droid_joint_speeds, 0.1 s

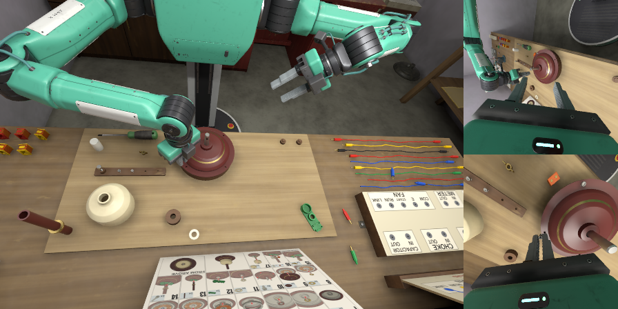R joints 86 30 -89 106 -94 90 -149, 535 -73 105, 0 0 -100, -71 70 0, 8. L joints 101 77 -84 131 129 -63 52, 408 203 287, 2 -71 -70, 0 70 -71, 56. Torso joints 577. Base. Camera 848 -26 694, -49 16 -86, 6 99 15

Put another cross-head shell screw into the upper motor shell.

[0.05, -0.58, 0.03, -0.34, 0.04, 0.06, 0.24, 1.00, 0.00, 0.00, 0.00, 0.00, 0.00, 0.00, 0.00, 0.49, 0.000, 0.000, 0.000, 0.00]
